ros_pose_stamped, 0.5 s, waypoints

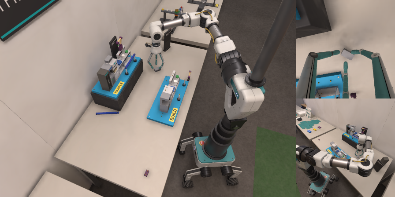R 441 -509 47, 0 0 -100, -91 -41 0, 45, tips 0 -29 199, 25 14 199, -25 14 200. Base. Camera 523 585 1084, 0 -60 -80, -100 5 -3
pose: {position: {x: 0.4413, y: -0.5091, z: 0.0468}, orientation: {x: -0.839, y: 0.543, z: 0.003, w: 0.001}}
gripper: {position: 0.0446}
thumb: {thumb_x: 0.0000, thumb_y: -0.0291, thumb_z: 0.1993}
index: {index_x: 0.0248, index_y: 0.0141, index_z: 0.1994}
middle: {middle_x: -0.0245, middle_y: 0.0143, middle_z: 0.1998}
base: {forward: 0.0000, left: 0.0000, turn_left: 0.000}

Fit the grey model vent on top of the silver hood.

pose: {position: {x: 0.4407, y: -0.5070, z: 0.0176}, orientation: {x: -0.840, y: 0.543, z: -0.001, w: -0.001}}
thumb: {thumb_x: 0.0000, thumb_y: -0.0299, thumb_z: 0.1992}
index: {index_x: 0.0241, index_y: 0.0137, index_z: 0.1996}
middle: {middle_x: -0.0238, middle_y: 0.0139, middle_z: 0.1991}
base: {forward: 0.0000, left: -0.0001, turn_left: 0.000}
